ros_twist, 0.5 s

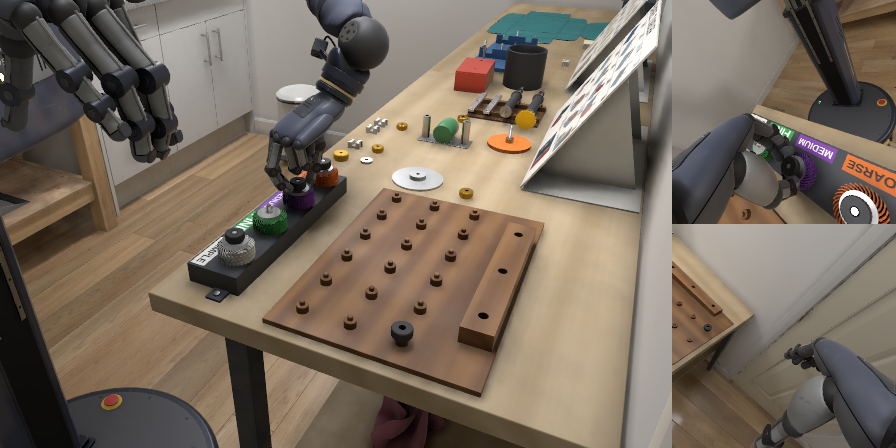R 440 -277 332, 0 0 -100, 100 0 0, 96, tips 15 -12 123, 21 106 124, 4 106 125, -13 107 122, -28 104 102. L 427 165 76, 0 1 -100, 71 71 0, 25, tips 15 -27 124, 24 -66 125, 5 -68 126, -10 -43 56, -22 -42 51. Base. Camera 703 -587 472, -24 83 -51, 96 27 -1

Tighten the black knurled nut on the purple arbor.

right_twist: {linear: {x: 0.000, y: 0.000, z: 0.000}, angular: {x: 0.00, y: 0.00, z: 0.00}}
right_gripper: {position: 0.096}
right_thumb: {thumb_x: 0.000, thumb_y: 0.000, thumb_z: 0.000}
right_index: {index_x: 0.000, index_y: 0.000, index_z: 0.000}
right_middle: {middle_x: 0.000, middle_y: 0.000, middle_z: 0.000}
right_ring: {ring_x: 0.000, ring_y: 0.000, ring_z: 0.000}
right_little: {little_x: 0.000, little_y: 0.000, little_z: 0.000}
left_twist: {linear: {x: 0.001, y: 0.001, z: -0.002}, angular: {x: 0.00, y: 0.00, z: 1.77}}
left_gripper: {position: 0.026}
left_thumb: {thumb_x: 0.000, thumb_y: 0.000, thumb_z: 0.000}
left_index: {index_x: 0.000, index_y: -0.002, index_z: 0.000}
left_middle: {middle_x: 0.000, middle_y: 0.000, middle_z: 0.000}
left_ring: {ring_x: 0.000, ring_y: 0.002, ring_z: 0.009}
left_little: {little_x: 0.000, little_y: 0.005, little_z: 0.011}
cmd_vel: {linear: {x: 0.000, y: 0.000}, angular: {z: 0.000}}
